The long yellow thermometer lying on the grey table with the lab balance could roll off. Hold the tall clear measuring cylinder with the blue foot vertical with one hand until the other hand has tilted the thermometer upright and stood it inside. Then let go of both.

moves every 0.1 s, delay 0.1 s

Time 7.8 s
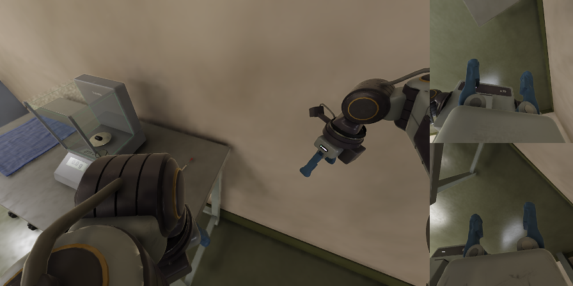C546 R562591321493600503589505546072e555537261 L485582273503600501591497541072e468535207

R463528530509498520500 L484530529504513493500
R459532530510497522500 L481533531505514493500
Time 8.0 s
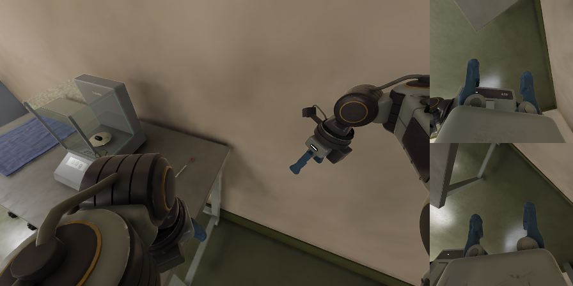C546 R556596326483598507587512547072e556538264 L483587278506600502594493535072e465536210

R458534527512497522500 L480534532505515493500
R458534524513496522500 L480535531505515493500
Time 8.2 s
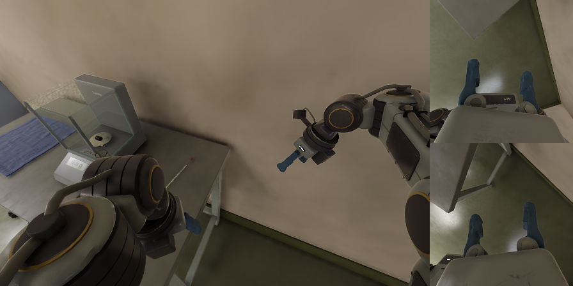C546 R549601330471595512584520550072e556540267 L480592283511599504596489527072e462538214

R459534520514496522500 L479535531505515494500
R459534515514495521500 L478535530505515494500
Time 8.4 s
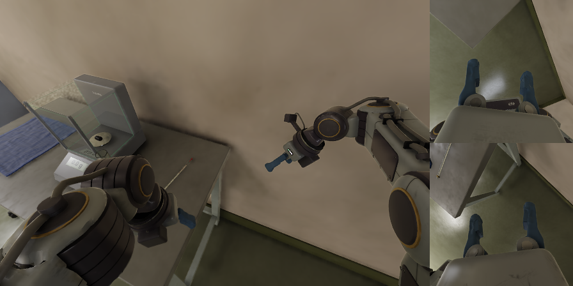C546 R543606334459590517581526553072e554542270 L477598288515599505597485518072e459541218

R459534511515495520500 L476534530505515495500
R458534507516495520500 L474534528506514496500
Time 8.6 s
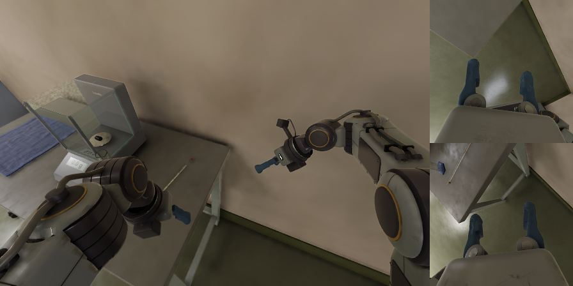C546 R536612336449583522576531558072e553544272 L473603292518598506598481510072e457544223

R456533502517495519500 L472534527506514498500
R455532498517495518500 L470534525507514500500
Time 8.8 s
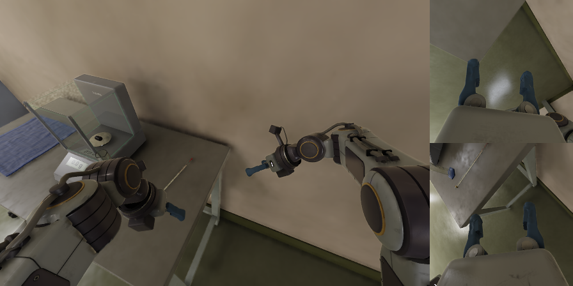C546 R529617337440575528570533563072e552546274 L469609297521598507598479502072e454548226

R453530493518495517500 L468533524508514502500
R452527490519495516500 L466533522509514503500
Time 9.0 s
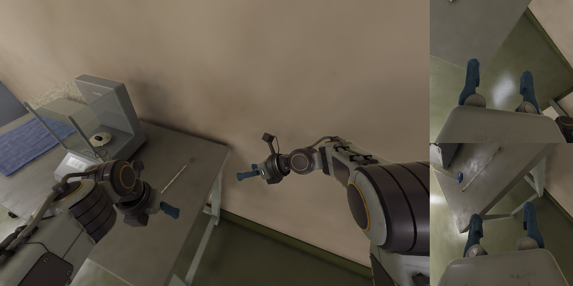C546 R524621337434568531567534567072e551547276 L466613300521597509598479495072e453550228

R450525485521496515500 L466532520509514504500
R448522482521497514500e481523514 L466531518510514505500
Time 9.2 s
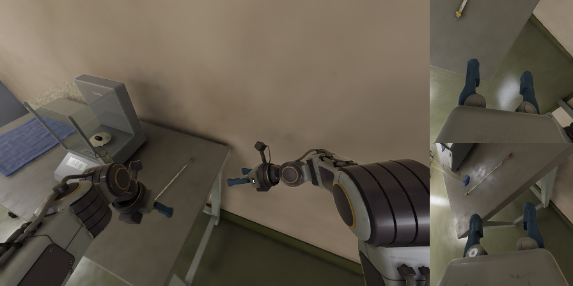C546 R514626334426556537560531573072e549551279 L459619304520597512597482484072e451555232

R445519478522498513500e476524512 L466530517510514506500
R443515474522499512500e473526510 L467530517510513506500
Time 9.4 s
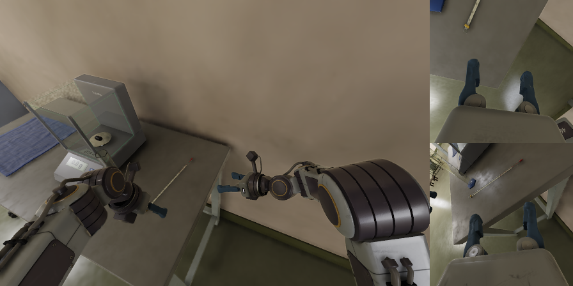C546 R507629332423548541558528577072e547553280 L455623306519597515596484478072e450556233

R440511471523501511500 L468530517510514505500
R439507469523502510500 L469530518510514505500
